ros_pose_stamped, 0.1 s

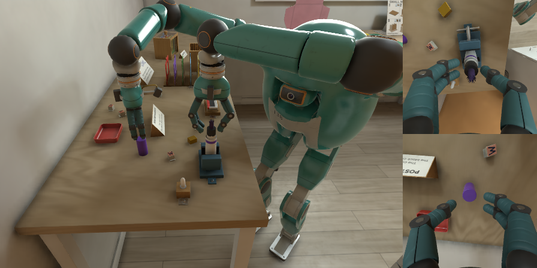R 592 -265 97, 0 0 -100, 49 87 0, 47, tips 0 -33 146, 12 32 147, -12 32 147. L 471 -76 142, 0 0 -100, -63 78 0, 36, tips 0 27 146, 12 -26 147, -12 -26 147. Base. Camera 867 296 501, -57 -59 -58, -72 69 0
right_pose: {position: {x: 0.5919, y: -0.2654, z: 0.0972}, orientation: {x: 0.252, y: 0.968, z: 0.001, w: 0.001}}
right_gripper: {position: 0.0474}
right_thumb: {thumb_x: 0.0000, thumb_y: -0.0328, thumb_z: 0.1458}
right_index: {index_x: 0.0115, index_y: 0.0317, index_z: 0.1469}
right_middle: {middle_x: -0.0115, middle_y: 0.0317, middle_z: 0.1467}
left_pose: {position: {x: 0.4710, y: -0.0765, z: 0.1422}, orientation: {x: -0.332, y: 0.943, z: 0.001, w: 0.002}}
left_gripper: {position: 0.0358}
left_thumb: {thumb_x: 0.0000, thumb_y: 0.0273, thumb_z: 0.1457}
left_index: {index_x: 0.0115, index_y: -0.0256, index_z: 0.1466}
left_middle: {middle_x: -0.0115, middle_y: -0.0256, middle_z: 0.1466}
base: {forward: 0.0000, left: 0.0000, turn_left: 0.000}

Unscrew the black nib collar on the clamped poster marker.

right_pose: {position: {x: 0.5918, y: -0.2654, z: 0.0970}, orientation: {x: 0.252, y: 0.968, z: 0.001, w: 0.001}}
right_gripper: {position: 0.0479}
right_thumb: {thumb_x: 0.0000, thumb_y: -0.0327, thumb_z: 0.1459}
right_index: {index_x: 0.0115, index_y: 0.0321, index_z: 0.1470}
right_middle: {middle_x: -0.0115, middle_y: 0.0321, middle_z: 0.1467}
left_pose: {position: {x: 0.4700, y: -0.0755, z: 0.1421}, orientation: {x: -0.332, y: 0.943, z: 0.001, w: 0.002}}
left_gripper: {position: 0.0364}
left_thumb: {thumb_x: 0.0000, thumb_y: 0.0275, thumb_z: 0.1451}
left_index: {index_x: 0.0115, index_y: -0.0260, index_z: 0.1467}
left_middle: {middle_x: -0.0115, middle_y: -0.0260, middle_z: 0.1467}
